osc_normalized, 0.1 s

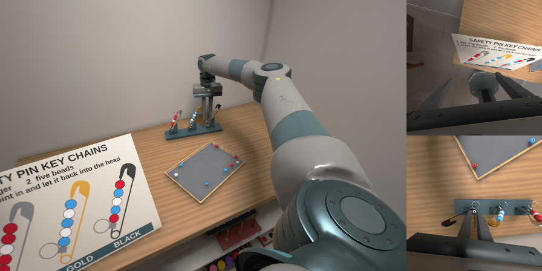R 651 -684 900, 0 0 -100, 63 77 0, 15. L 514 94 1171, 0 0 -100, 0 -100 0, 128. Base. Head -48 37. Camera 115 -67 1401, 54 -59 -60, -74 -67 0

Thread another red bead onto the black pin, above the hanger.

[0.001, 0.000, 0.125, 0.000, 0.000, 0.000, 0.76, 0.000, 0.000, 0.000, 0.000, 0.000, 0.000, -1.00, 0.000, 0.000, 0.000, 0.000, 0.000]
